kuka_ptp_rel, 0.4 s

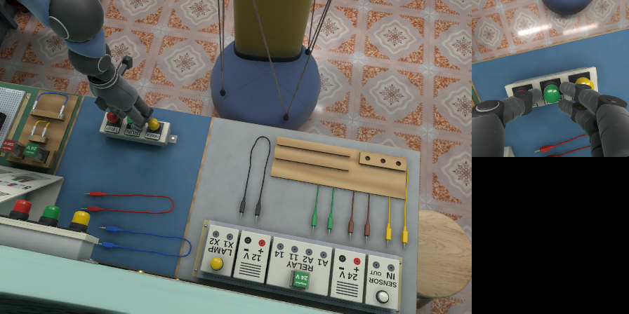R joints 124 57 -124 125 -76 11 86, 609 -352 91, 0 0 -100, 37 93 0, 26, tips 0 -25 176, 15 24 178, -15 24 178. Torso joints 573. Base. Camera 1008 -27 949, -34 -5 -94, -9 100 -2

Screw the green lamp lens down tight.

PTP_REL {A1 0.64, A2 -0.37, A3 -0.90, A4 -0.13, A5 0.54, A6 0.20, A7 -40.86}
GRIP(26.7)
